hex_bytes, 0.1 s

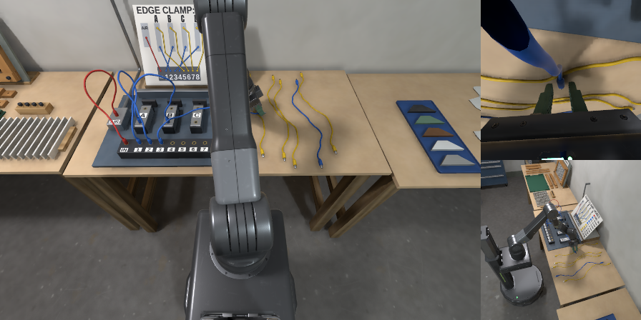R 86 666 728, 46 88 11, -24 0 97, 26. Base. Head 0 55. Camera 1514, 0 82 57, 100 0 0

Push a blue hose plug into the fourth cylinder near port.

8157FE81D800800800C39800800800800800
